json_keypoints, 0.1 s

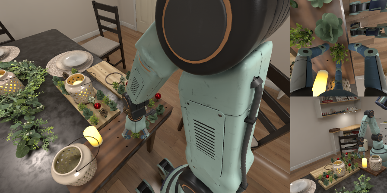R 270 7 72, 1 6 -100, -77 64 3, 56, tips 0 -36 147, 31 18 147, -31 18 147. Base. Head -42 50. Camera 34 158 676, 48 -43 -76, -67 -74 0
{"arm": {"points": [269.2, 0.2, 192.1, 299.4, -17.1, 71.1, 240.9, 31.7, 73.5], "thumb": [0.0, -36.1, 147.0], "index": [31.3, 18.2, 146.6], "middle": [-31.2, 17.8, 147.0]}, "base": [0.0, 0.0, 0.000], "head": [-0.734, 0.870]}

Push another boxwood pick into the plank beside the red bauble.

{"arm": {"points": [269.3, 0.3, 192.3, 295.8, -13.9, 71.5, 245.0, 28.6, 73.6], "thumb": [0.0, -30.1, 147.0], "index": [27.3, 15.2, 146.6], "middle": [-26.2, 14.8, 147.0]}, "base": [-0.1, 0.2, 0.000]}
